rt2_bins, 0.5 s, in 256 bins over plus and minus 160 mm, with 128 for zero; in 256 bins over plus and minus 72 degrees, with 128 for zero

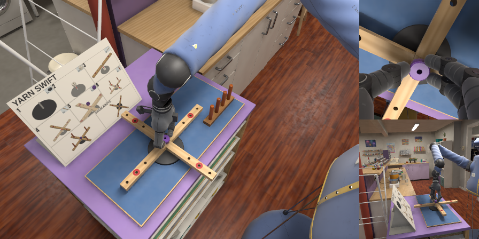R 723 124 97, 1 1 -100, 29 -96 -1, 22, tips 0 -25 176, 15 17 177, -15 23 178. Camera 408 523 908, 31 -50 -81, -85 -53 0

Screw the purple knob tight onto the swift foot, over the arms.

0 128 126 128 128 129 32 242 128 128 128 128 128 128 128 128 128
